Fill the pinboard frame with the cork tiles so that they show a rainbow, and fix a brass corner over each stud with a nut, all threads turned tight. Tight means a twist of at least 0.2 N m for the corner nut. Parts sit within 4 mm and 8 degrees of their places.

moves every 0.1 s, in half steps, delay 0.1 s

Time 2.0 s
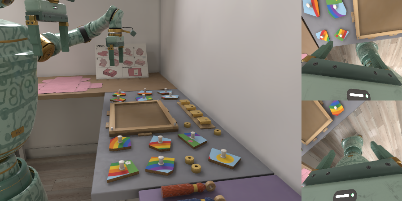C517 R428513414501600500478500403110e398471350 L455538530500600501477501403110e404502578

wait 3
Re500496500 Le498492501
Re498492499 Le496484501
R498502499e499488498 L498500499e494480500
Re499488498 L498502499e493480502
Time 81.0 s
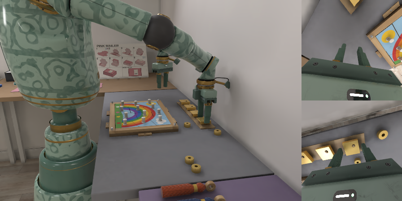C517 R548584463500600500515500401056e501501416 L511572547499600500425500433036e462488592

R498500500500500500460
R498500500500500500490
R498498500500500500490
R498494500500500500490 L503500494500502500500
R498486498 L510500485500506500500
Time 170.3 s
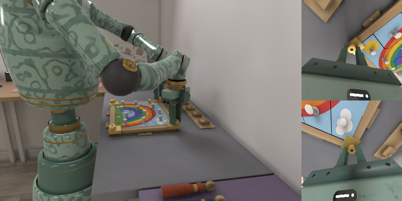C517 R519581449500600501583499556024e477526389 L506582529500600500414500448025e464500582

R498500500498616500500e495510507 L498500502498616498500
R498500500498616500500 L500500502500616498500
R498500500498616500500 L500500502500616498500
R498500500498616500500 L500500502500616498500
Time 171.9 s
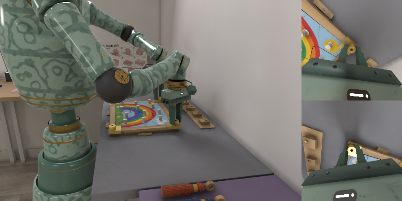C517 R519581449500600500421500439024e472532394 L506582529500600500583500556025e464501582

hold
hold
R498500500500476502510 L500498500500476500510
R498500500500450502500 L500498500500450500509
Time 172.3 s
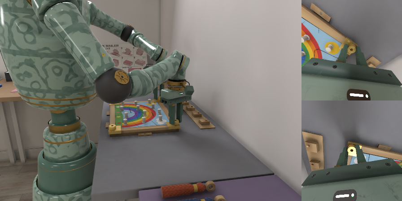C517 R519581449501600500420500440024e472532394 L506582529500600500583500555025e464501582

R500498500500420500500 L500498500500420500500
R500498500502398500500 L498500500500398502500
R500498500502386502500e507494495 L498500500500388502500
R500500500500384502500 L498500500500386502500
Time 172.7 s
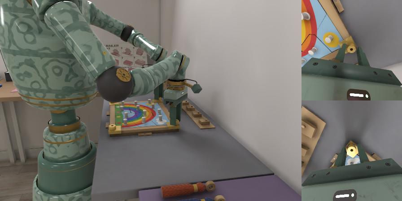C517 R519581449500600500468500405034e473531392 L506582529500600500537500593034e463501582

R500500500500384500500 L500500500500384500500
R498498500500384500500 L500500500502384500500
R498498500502384500500 L498498500502384502500
R500500500502384502500 L498498500500384502500
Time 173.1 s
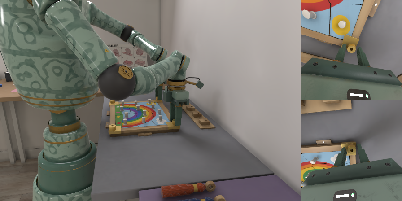C517 R519581449500600500549500413034e475529391 L506582529500600500456500590034e464501582

R500500500500386502500e504496499 L500498500500384500500
R500498500500384500500 L500500500500384500500
R498498500502384500500 L500500500502384502500e504494499
R500500498502384500500 L498500500500384502500
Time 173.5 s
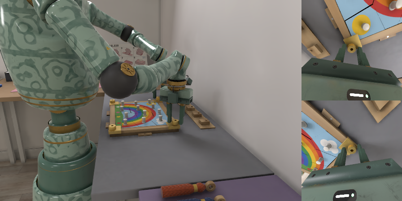C517 R519581449500600500595500468034e476528390 L506582529500600500407501538034e463501582

R500500500500384500500 L500498498500384502500
R500498500500384500500 L498500500500386502500
R500498500500386502500 L500500500502386502500
R498500500500386502500e502498498 L498500500502384502500
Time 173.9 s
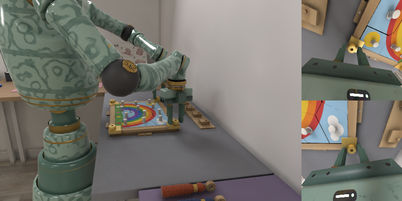C517 R519581449500600500582500557034e478526389 L506582529500600500414500448034e464501582

R498500500502384500500 L498498500500384502500
R498498500502384500500 L498498500500384500500
R500498500502384500500 L500498500500384500500
R500500500500384502500 L500500500500384502500
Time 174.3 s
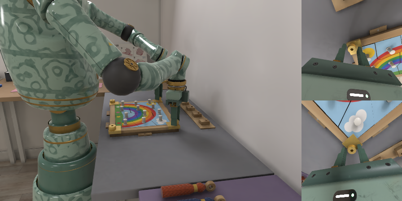C517 R519581449500600500514500599034e479525388 L506582529500600500481500402034e464501582

R500500500500384502500 L500500500500384502500
R500498500502384500500e500498500 L498500500502384502500
R500498500502386500500 L498498500502386500500
R498500500502388500500 L498498500500388500500
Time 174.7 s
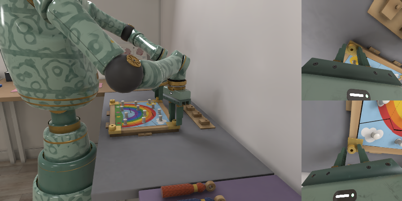C517 R519581449500600500436500577034e479524388 L506582529500600500559500420034e464500582

R498500500500406500500 L500500500500406500500
R500498500500436500466 L500500500500436500466
R500498500500486500500 L500500500500486500500
R498500500500534500500 L498498500500534500500
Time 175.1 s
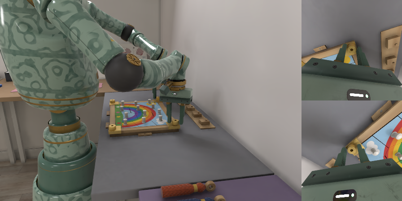C517 R519581449500600500405501530025e480523388 L506582529500600500594500465025e464501582

R498500500500578500500 L498498500500578500500
R498500500500604500500e493508503 L498498500498604500500e502496500
R498500500500614500500 L498498500498614498500
R498500500498614500500 L498498500498614498500
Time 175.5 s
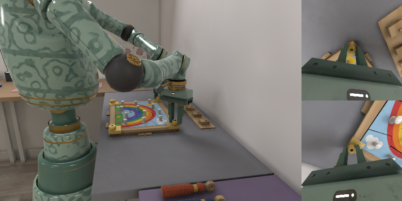C517 R519581449500600500429500570025e479524388 L506582529500600500567500426025e464500582

R498500500498616500500 L498498500500616498500
R498500500498616498500e493510503 L498498500500616500500
R498500500498616498500 L498498500498616500500
R498500500498616500500 L498498500498616500500
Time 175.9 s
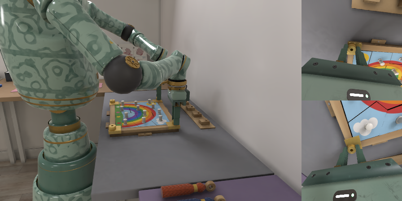C517 R519581449500600500504500600025e478525388 L506582529500600500491500400025e464501582

R498500500498616500500 L498498500498616498500
R498500500498616500500e493508507 L498498500498616498500e500496500
R498500500498616500500 L498498500500616498500
R498500500498616500500 L498498502500616498500
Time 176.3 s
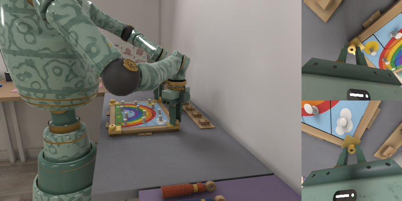C517 R519581449500600500583499556024e477527389 L506582529500600500414500448025e464501582

R498500500498616500500 L500498502500616498500
R498500500498616500500 L500498502500616498500
R498500500500616500500e493510507 L500498502500616498500
R498500500500616500500 L500500502500616498500
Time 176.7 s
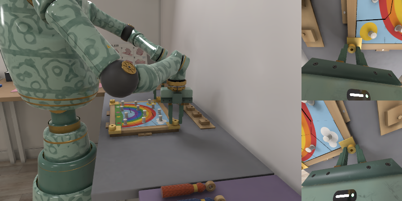C517 R519581449500600500599500487024e476527390 L506582528500600500402500518025e464501582

R498500500498616500500 L500500502498616498500
R500500500498614500500 L500500500498616498500
R500500500498614500500e491510507 L500498500499614496500
R500500500498616498500 L500498500499616496500
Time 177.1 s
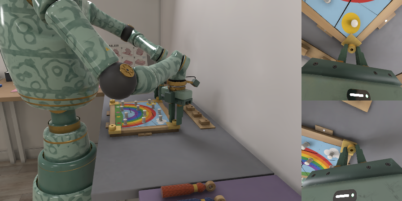C517 R519581449500600500549500413024e475530391 L505582529499600500456499590025e464502582

R500500500498616498500 L500498500498616498500e502494502
R500500500498616498500 L500498500498616500500
R500500500498616498500 L500500500498616498500
R500500500498612498500 L500500500498612498500
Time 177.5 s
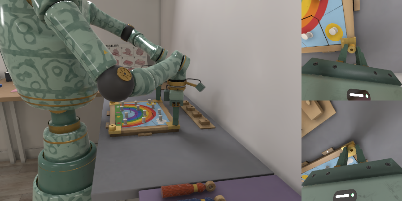C517 R519581449500600500478500402024e473531392 L505582529500600500527500596025e464501582

R500500500498592500500e490510511 L500498500498592500500
R500500500498568500500 L500498500500568500500
R500500500498538500500 L500498500500538500500
hold
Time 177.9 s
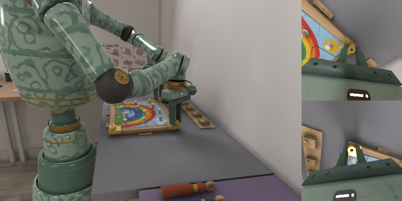C517 R519581449500600500420500439024e472533394 L506582529500600500583500556025e464501582

hold
hold
R498500500500476500510 L500498500500476500510
R498500500500450500500 L500498500500450500509
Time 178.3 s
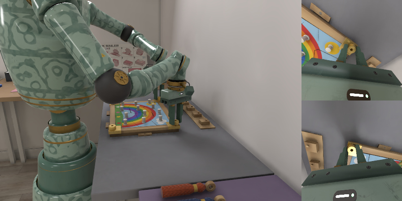C517 R519581449500600500419500441024e472533394 L506582529500600500584500554025e464501582

R500500500500420500500 L500500500500420500500
R500498500500398502500 L498500500500398502500
R500498500500386502500 L498500500500386502500
R500498500500384500500 L500498500500384502500
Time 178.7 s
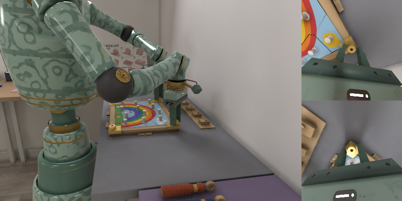C517 R519581449500600500469500405034e474531392 L506582529500600500537500593034e463501582

R498500500502384500500e505496495 L500498500502384500500
R498500500502386502500 L498500500502384500500
R498500500500386502500 L498500500500386502500
R500498500500384500500 L500500500500384502500
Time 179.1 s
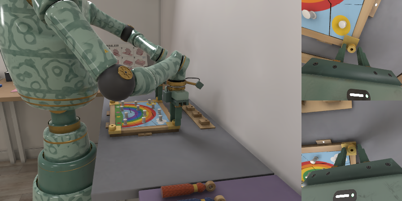C517 R519581449500600500549500413034e475529391 L505582529500600500456500590034e463502582

R500498500502384500500 L500498500500384502500
R500500500502384502500 L498498500502384500500
R500500498500384500500e502496498 L498498500502384500500e504492499
R500498500500384500500 L500500500500384502500
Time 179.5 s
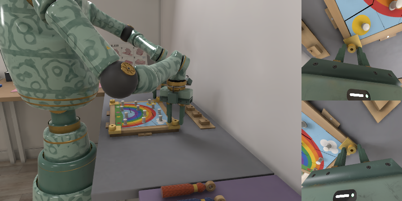C517 R519581449500600500597500477034e476528390 L505582529500600500404500528034e464501582

R498498500502384500500 L500500500500384502500
R498500500502384502500 L498500500500384502500
R500500500500384500500 L498500500502386502500
R500498500500384500500 L500500500500384502500
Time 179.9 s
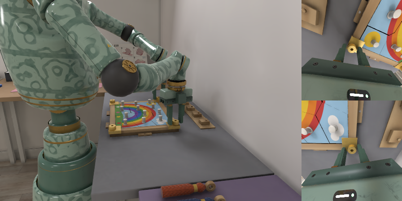C517 R519581449500600500582500557034e478526389 L506582529500600500415500448034e464501582

R500498500502386500500e502498498 L500500500500384500500
R500498498502384502500 L498498500500384500500
R498500500500384500500 L498498500502384502500
R500500500500384500500 L500498500500384502500
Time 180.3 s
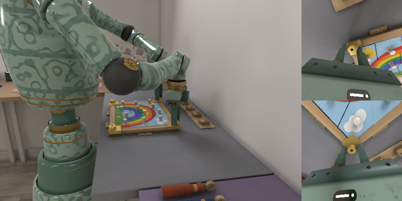C517 R519581449500600500513500599034e479525389 L505582529500600500481500402034e464501582

R498500500502384500500 L500500500500384502500
R498498500502384502500 L498500500500386502500
R500498500502384502500e502498500 L498500500502386502500
R500498500500388500500 L498498500502388500500
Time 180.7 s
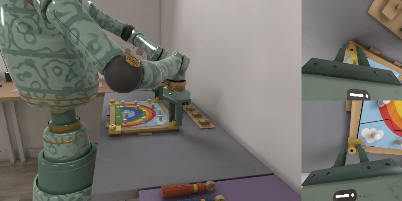C517 R519581449500600500436500577034e480524388 L506582529500600500559500419034e464501582

R498500500500408500500 L500498500500406500500
R500498500500436500466 L500498500500436500466
R500500500502486500500 L500500500500486500500
R500500500500536500500 L500500500500534500500
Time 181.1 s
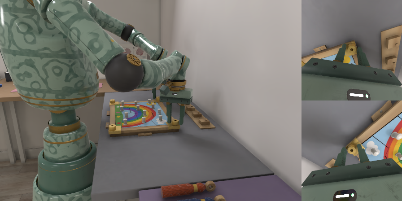C517 R519581449500600500404500529025e480523388 L506582529500600500594500465025e464501582

R498500500500578500500 L500500500500578500500
R500500500500602500500 L500500500498604498500
R500500500498614498500e493508503 L500500500498614498500e502496500
R500500500498616498500 L498500500500614498500
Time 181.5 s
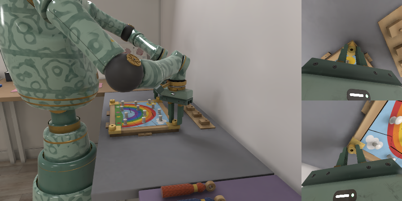C517 R519581449500600500428500570025e480523388 L506582529500600500567500426025e464501582

R500500500498616500500 L498500500500616498500
R500500500498616498500 L498500500498616498500
R500500500498616498500e493510505 L498500500500616500500
R500500500498616498500 L498500500500616500500
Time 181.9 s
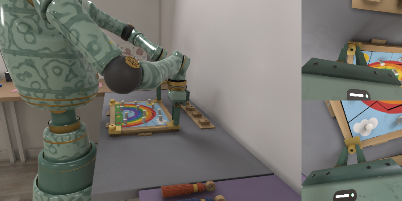C517 R519581449500600500504500600025e479525388 L506582529500600500491500400025e464500582

R500500500498616500500 L498500500500616500500
R500500498498616500500 L500500500498616500500
R500500498498614500500 L500500500498616498500
R500500500498614500500e493510507 L500500500498616498500
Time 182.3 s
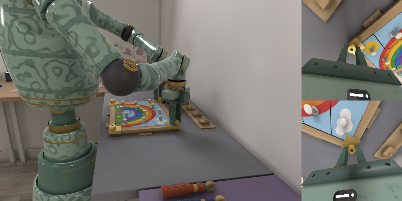C517 R519581449500600501583499556025e477526389 L506582529500600500414500448025e464501582

R500500500498616500500 L500500500500616498500
R498500500498616500500 L500500502500614498500
R498500500498616500500 L500500502500614498500e502494500
R498500500498616500500 L500500500500616498500
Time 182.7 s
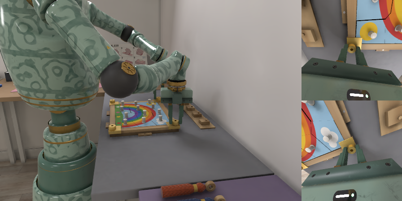C517 R519581449500600500597500477025e476528390 L506582529499600500404499528025e464501582

R498500500498616500500e491510509 L500500500499616496500
R498500500498616500500 L500500500499616496500
R498500500498616498500 L500500500498616498500
R498500500498616498500 L500500500498616498500
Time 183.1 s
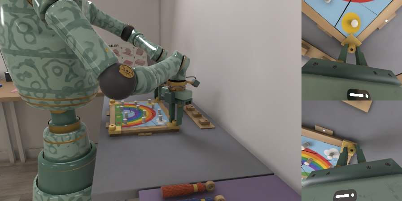C517 R519581449500600500549500413025e475530392 L505582529500600500456500590025e464501582

R498500500498616498500 L500500500498616498500
R498500500498614500500e490512511 L500500500498616498500
R498500500498614500500 L500500500498616498500
R498500500498612500500 L500500500498612498500
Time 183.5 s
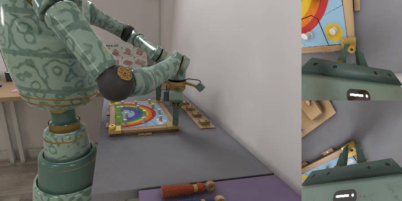C517 R519581449500600500469500405025e473532393 L505582529500600500537500593025e464502582

R500500500498594500500 L500500500498592500500
R500500500498568500500 L500500500498568500500
R500500500500538500500 L500500500500538500500
hold
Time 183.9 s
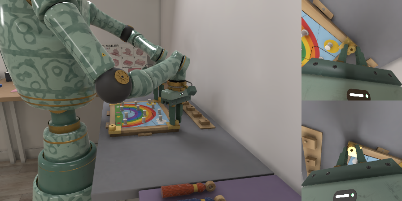C517 R519581449500600500420500439025e472533394 L505582529500600500583500556025e463502582

L500500500500502500500
hold
R498500500500496500510 L500500500500496500510
R498500500500476500509 L500500500500478500500
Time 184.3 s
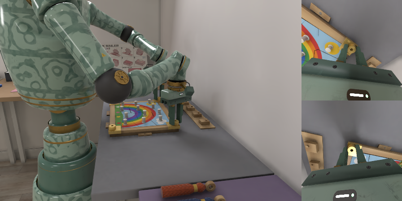C517 R519581449500600500419500441025e472533394 L505582529500600500584500554025e463502582

R500500500500452500500 L500500500500454500500
R500498500500424500500 L500498500500424500500
R500498500500402500500e505494497 L498498500500400500500e504492501
R500500500502390500500 L498500500500390502500
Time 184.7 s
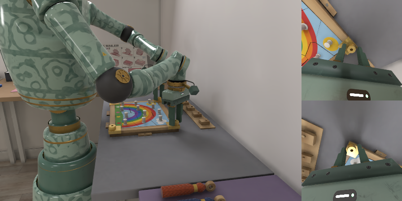C517 R519581449500600500449500414035e473531393 L506582529500600500556500583035e463501582

R500500500502386502500 L500500498500388502500
R498500500500386502500 L500500500500388502500
R498498500500388500500 L500498500502388500500
R500498500502388500500 L498498500502388500500
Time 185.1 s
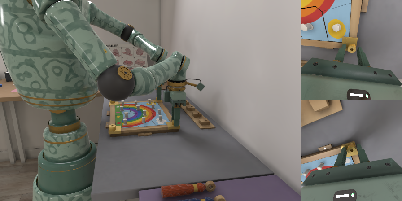C517 R519581449500600500527500404034e475530391 L506582529500600499479501598035e464501582

R500500500502386502500e505496497 L498498500500388502500
R500500500500386502500 L498500500500388502500
R498500500500386500500 L500500500500388502500
R500498500502388500500 L500500500502388500500
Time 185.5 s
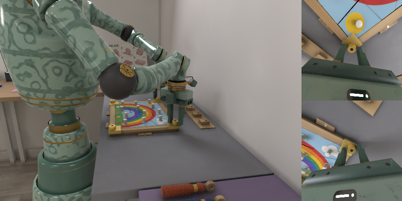C517 R519581449500600500589500454034e476528390 L506582529500600500415500553035e464501582

R498498498502388500500 L498500500502390502500
R498500500500388500500 L498500500500410502500
R500500500500386500500 L500498500500438500466
R500498500500386500500e502496500 L500498500500486500500
